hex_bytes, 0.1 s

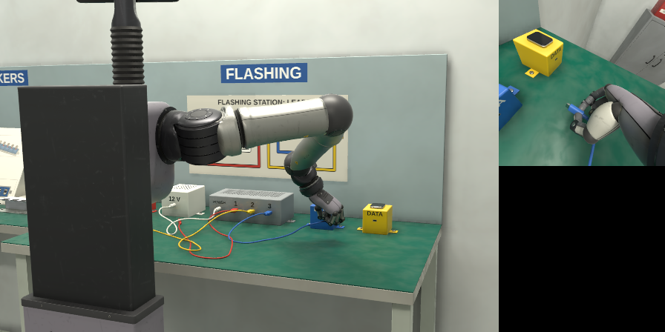R 210 405 1582, 1 88 47, 85 24 -47, 0, tips 15 30 91, 16 45 91, 5 37 54, -8 32 49. Base. Camera 452, 0 15 99, 100 2 0

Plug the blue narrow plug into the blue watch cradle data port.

80B7BC7E08D47E6855FFF800800800800800800800800800800800800800800800
